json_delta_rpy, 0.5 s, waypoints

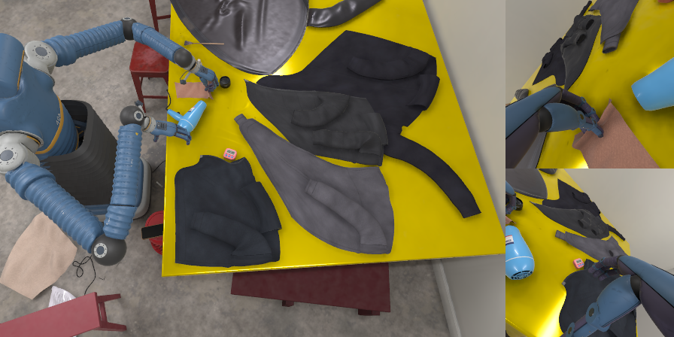R 619 -131 962, 0 0 -100, 100 0 0, 116, tips 15 -27 139, 23 111 142, 6 111 142, -11 111 137. L 756 259 766, -4 1 -100, -99 11 4, 4, tips 15 -34 144, 22 -51 141, 6 -53 141, -10 -51 137. Camera 923 -855 2292, 2 39 -92, 100 -7 0

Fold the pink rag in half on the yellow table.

{"right": {"position": {"x": 0.3, "y": 0.2, "z": -0.2}}, "left": {"position": {"x": 8.9, "y": -1.1, "z": 8.3}, "rotation": {"roll": -0.1, "pitch": -0.4, "yaw": 0.0}, "grip": 0.00, "thumb": {"thumb_x": 1.0, "thumb_y": -9.3, "thumb_z": -1.0}, "index": {"index_x": 0.3, "index_y": 4.1, "index_z": -0.9}, "middle": {"middle_x": 0.0, "middle_y": 4.3, "middle_z": -0.8}, "ring": {"ring_x": 0.0, "ring_y": 3.5, "ring_z": 0.0}}}
